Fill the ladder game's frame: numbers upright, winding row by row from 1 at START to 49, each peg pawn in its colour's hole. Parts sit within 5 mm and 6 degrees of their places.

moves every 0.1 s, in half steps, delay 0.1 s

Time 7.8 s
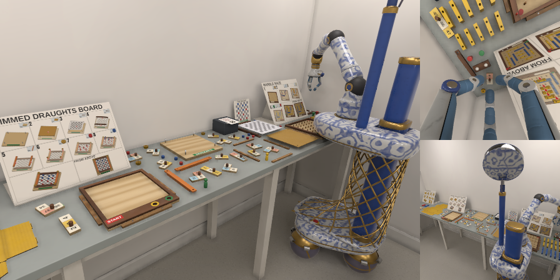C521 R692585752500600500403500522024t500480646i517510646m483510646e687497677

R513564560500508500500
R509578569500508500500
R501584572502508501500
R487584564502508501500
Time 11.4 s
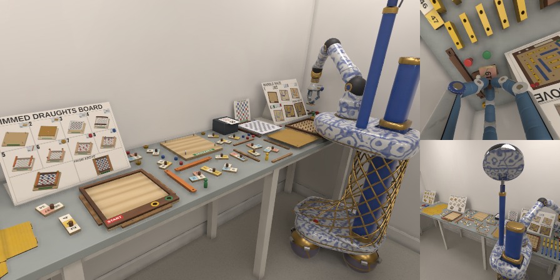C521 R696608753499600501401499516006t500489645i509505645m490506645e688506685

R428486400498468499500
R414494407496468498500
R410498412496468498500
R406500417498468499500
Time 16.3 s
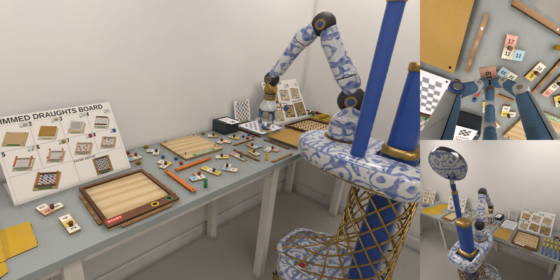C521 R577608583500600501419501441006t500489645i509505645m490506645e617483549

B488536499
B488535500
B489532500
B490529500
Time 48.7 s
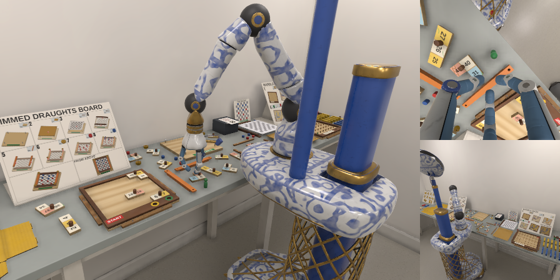C521 R492616474499600500444500417024t500480647i517510646m482510646e537485479

R536514494
R512514497
R503510499500500500500
hold
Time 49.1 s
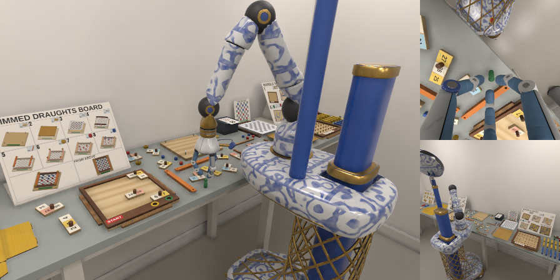C521 R502619472500600500445500417024t500480647i517510646m482510646e539484478

hold
hold
hold
R496516498
R495532496t500503500i498499500m502499500
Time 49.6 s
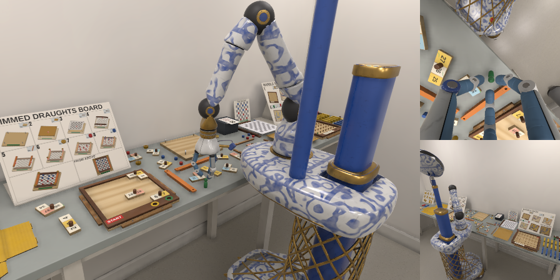C521 R502620472500600500445500417024t500480647i517510646m482510646e539484478

R497538497t500505500i496498500m504498500
R500534500t500505500
R502520501t500505500i496498500m504498500
R500508500t500504500i496498500m504498500
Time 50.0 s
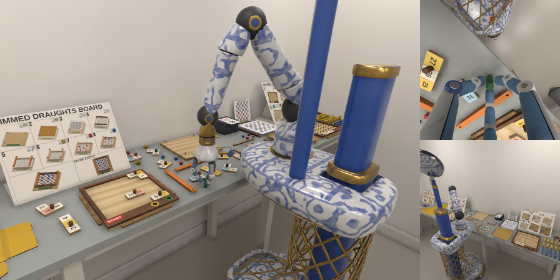C521 R501627472500600500445500417018t500484647i515509646m485509646e532489477

Rt500503500i496498500m504498500
Rt500504498i495497498m505497498
Rt500510495i488493493m512493493
Rt500513492i484491489m516491489
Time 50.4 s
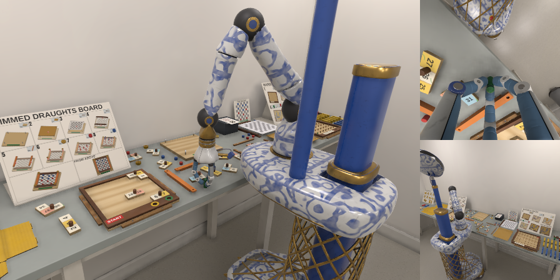C521 R501628472500600500445500417011t500487647i512507647m488507647e531490477

Rt500511494i486492491m514492491
Rt500510495i488493492m513493492
R500496500t500511494i486492491m514492491
R500480500m515492491
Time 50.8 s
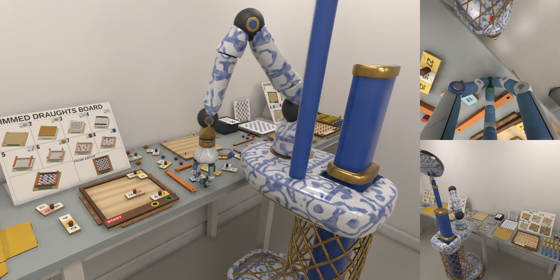C521 R501628472500600500445500417008t500489645i511506646m489506646e531490477

R497458497
R481438483i485491491m515491491
R456430465
R429448442t500512494
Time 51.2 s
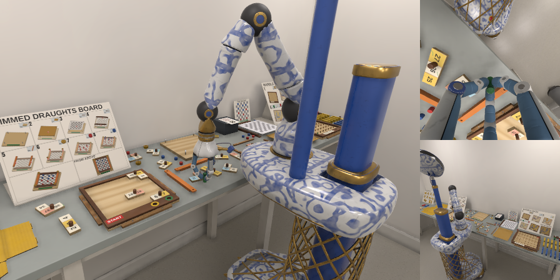C521 R500620470500600500444500417008t500489645i511506645m489506646e538485477

R411474425497500501500
R401496419e452538459
R405512423498500504500
R425530436
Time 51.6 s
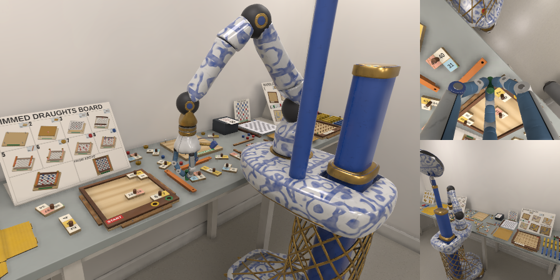C521 R482613455500600499444499417008t500489646i511506645m489506646e534488471

R451544458
R476542480
R492532494
R500516500
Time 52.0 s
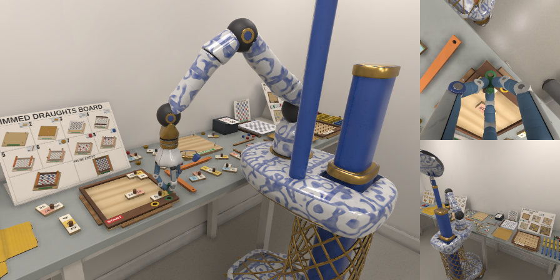C521 R471620445499600499444499417008t500489646i511506645m489506646e524498464

R501506503
Rt500511494i486492491m514492491
R500500500
hold
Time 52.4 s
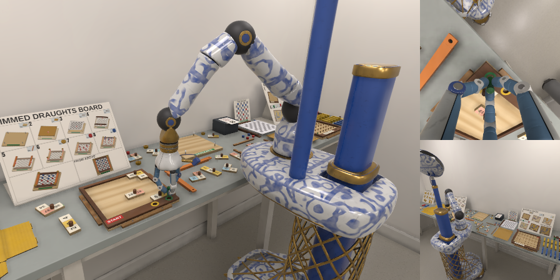C521 R471622445498600499444498417008t500489646i511506645m489506645e523499464

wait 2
R500504500
R500508500i485492491m515491491
R500510500
R500508500
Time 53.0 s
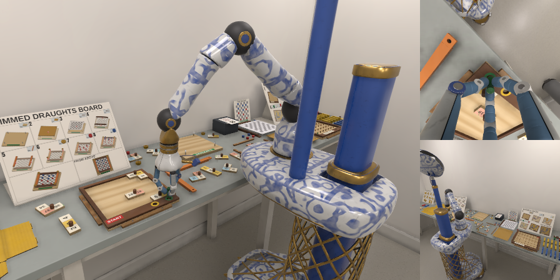C521 R471623445498600499444498417008t500489646i511506645m489506645e523500464

R500506500
R500506500
R502506501
R502508501
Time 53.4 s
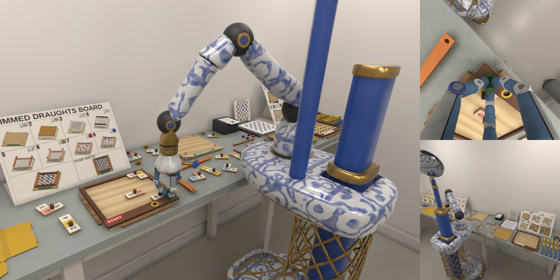C521 R470625445498600499444498417008t500489646i511506645m489506646e522501464

R500506500
R500504500
R500502500
R500502500
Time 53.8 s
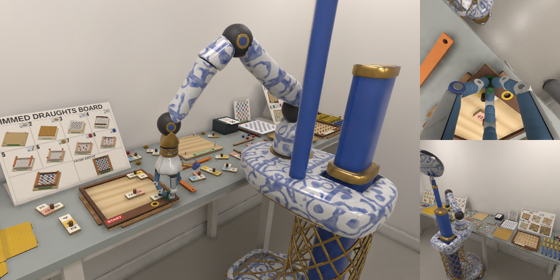C521 R471626445498600499444498417008t500489646i511506645m489506645e521501464

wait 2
Rt500506497i492496496m508496496
Rt500499500i499500500m501500500
Ri501500500m499500500
Rt500498500i501501500m499501500
Rt500498500i502501500m498501500
Rt500497500i502501500m498501500
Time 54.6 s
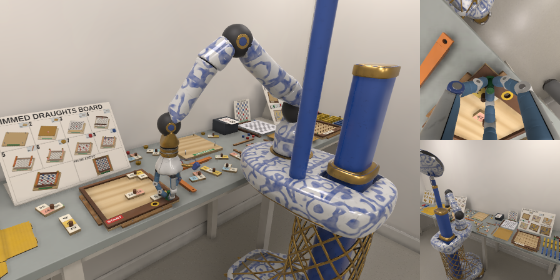C521 R471627445498600499444498417012t500487646i512507646m487507646e521502464

Rt500495500i505503500m496503500
Rt500495500
Rt500496501
Ri502501501
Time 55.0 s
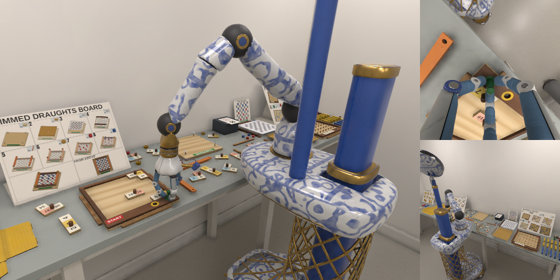C521 R471627445498600499444498417020t500482646i516509646m484509646e521502464

R500490500
R500474500
R509460510m499500501
R525454528
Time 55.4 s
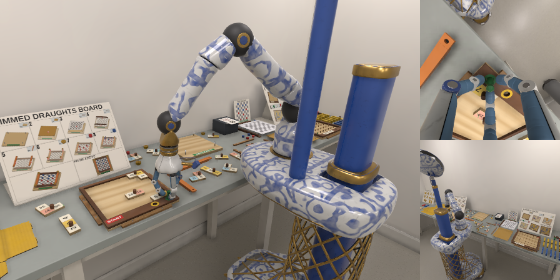C521 R470624445498600499444498417024t500480647i518510647m483510646e522500464

R542460554501500498500
R560476577501502498500
R574488590501504498500
R578494596502504496500
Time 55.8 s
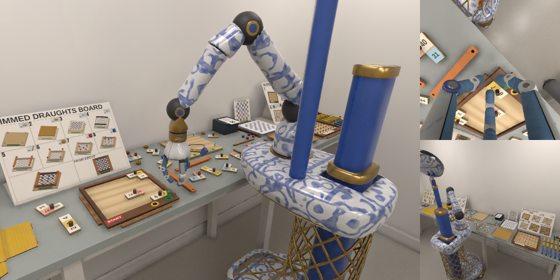C521 R479616456498600499444498417025t500480647i518510647m482510647e530491471

R578498596501504494500
R576500595500504496500
R578500596502506496500e537478536
R578500596
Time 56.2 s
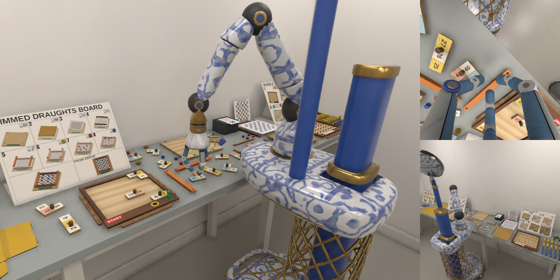C521 R495616477500600499442499419025t500480647i518510647m482510647e539484482

R576500595502504496500
R576500595502506495500
R575500597502506495500
R571500597502504496500
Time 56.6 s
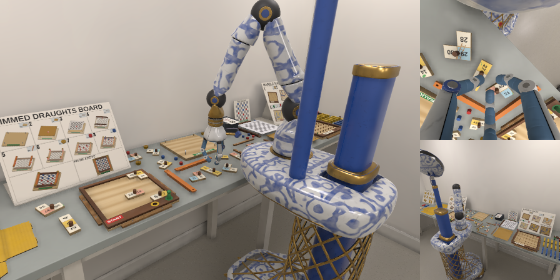C521 R511616498502600499438501421025t500480647i518510647m482510647e546481491

R567500600502504496500
R565500601503504497500
R567502600503504497500
R573502592503504497500
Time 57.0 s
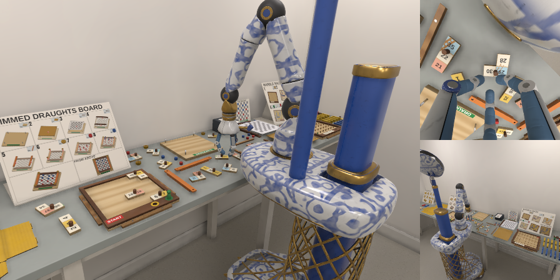C521 R526616519504600500436502423025t500480647i518510647m482510647e553479501

R572504580
R565508562
R544514539
R520518520501500498500
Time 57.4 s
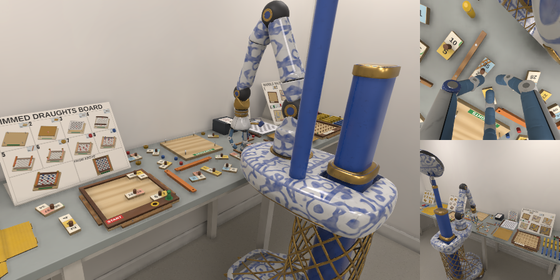C521 R540617536504600501434503425025t500480647i518510647m482510647e558480510

R506516507
hold
hold
R498500499
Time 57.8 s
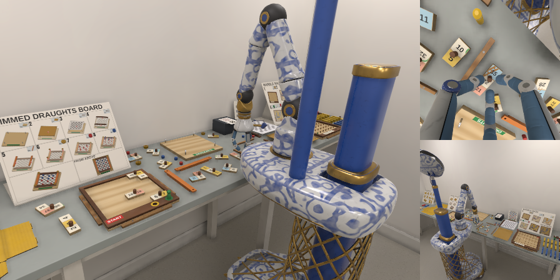C521 R543620539505600501434504425025t500480647i518510647m482510647e557482513

hold
hold
hold
R494504504
R487510505
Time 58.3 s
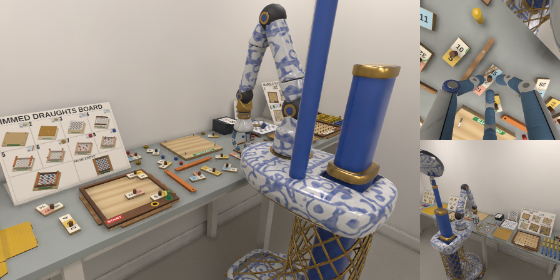C521 R543620539505600501434504425025t500480647i518510647m482510647e557482513

R489524504
R497538501t500503500i497498500m503498500
R502536501t500506500i495497500m505497500
R500526500m505497500
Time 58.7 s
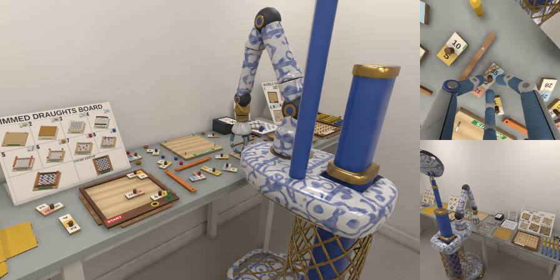C521 R541625540505600501435504425024t500480647i518510647m482510647e553485518

R500512500t500506500i495497500m505497500
R500504500t500503499m503498499
Rt500507497i492495496m509495496
Rt500512493i484491490m516491490
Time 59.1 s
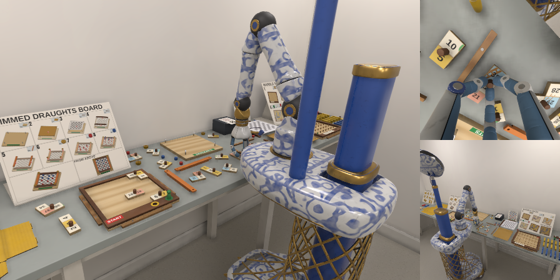C521 R541629540505600501434504425011t500487647i512507647m488507647e550488520

Ri486492491m514492492
Rt500509496i488493493m511494493
hold
Rt500509496i488493493m512493493
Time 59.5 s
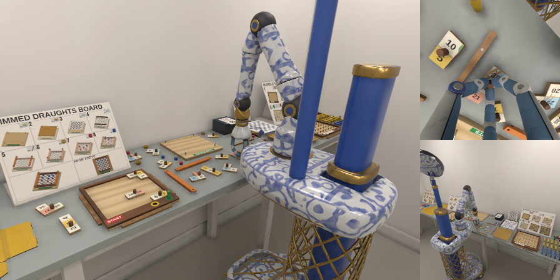C521 R541629540505600501434504425007t500489645i510506646m490506646e550488520

R500496500t500509495
R500480500
R496462498500502500500e514474463
R478446486500508500500e513468440
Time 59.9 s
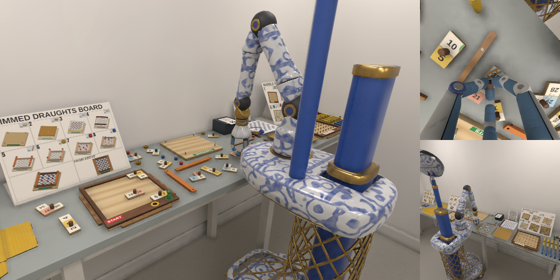C521 R541627540505600501434504425007t500489646i510506646m490506646e551487519

R455440469502518501500i487492492e512468429
R433454455502540501500t500510494i486492491m514492491
R421474445502558501500t500512494i485491490m515492490
R422490448501568503500
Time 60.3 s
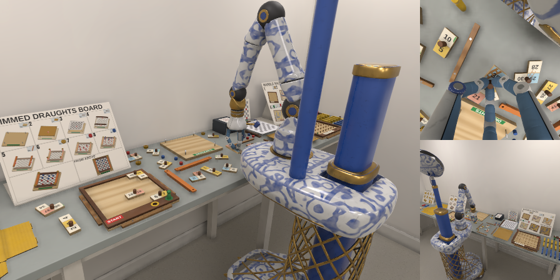C521 R533616533505600501423504436006t500489645i510506646m490505645e553480505

R427496452503574503500t500512494i484490490m516491490
R434498456503576503500i483490489
R434500456500576504500i484490489
R433500455500576504500
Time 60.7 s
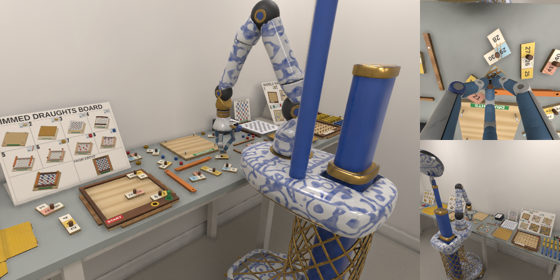C521 R517614522504600501401504484006t500489645i510506646m490505645e546481496

R432500457501576503500
R433500455501576503500i484491490m515491490
R433500455500576504500
R434500456500576504500
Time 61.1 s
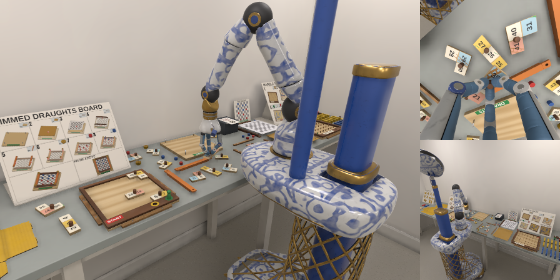C521 R500615511502600500412502547006t500489645i510506646m490505645e537485485

R434500456500576504500
R433498455500576504500e471524443
R433498455501576503500e471528443
R433500455501576503500e473530448
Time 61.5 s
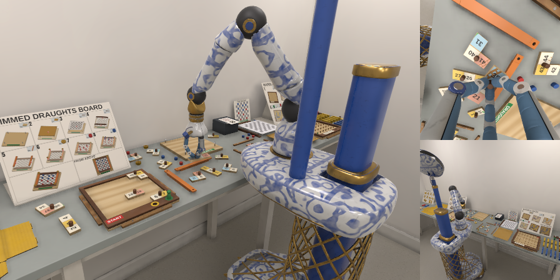C521 R486615500500600500451500587006t500489645i510506646m490505645e531490473

R432500457498576504500e474532449
R433498455498576504500e476534450
R433498455498576504500e477536453
R433500455498576504500
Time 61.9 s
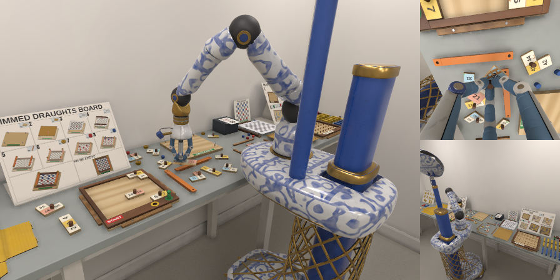C521 R472614490499600500506501600006t500489645i510506646m490505645e525498462

R429502453498572504500
R421504447498566504500
R416510443498556504500
R429524453499536502500
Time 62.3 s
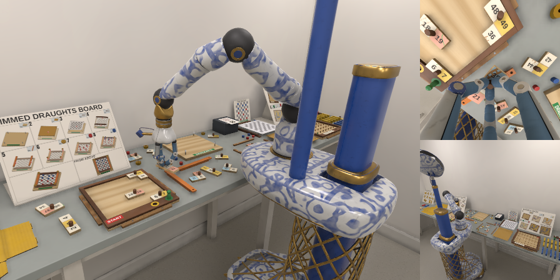C521 R455615479498600500554502584006t500489645i510506646m490505645e519510453

R449534466499516502500
R472534483
R494526495
R502514501499500502500
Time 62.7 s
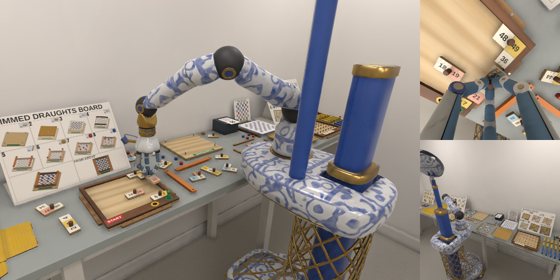C521 R446621472497600500564502577006t500489645i510506646m490505645e515517451

hold
hold
R500500500
Ri485491491m515492491
hold
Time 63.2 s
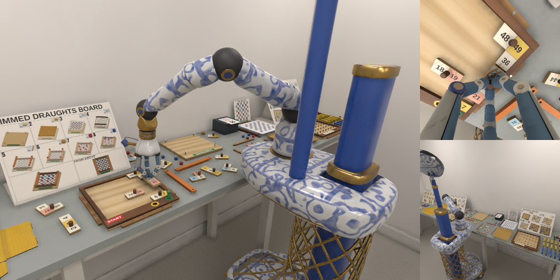C521 R446623472497600499564503577006t500489645i510506646m490505645e514518452

hold
R500504500500502500500
R501510498
R501512498
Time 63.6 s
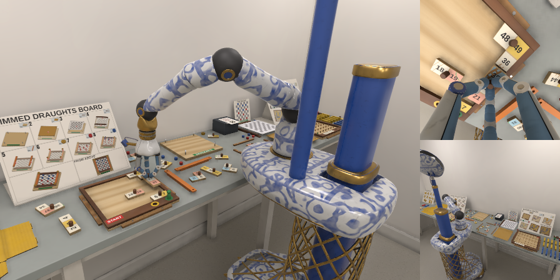C521 R446623472497600499564503576006t500489645i510506646m490506645e514518452

R500510500
R499510502
R501510503
R501508503
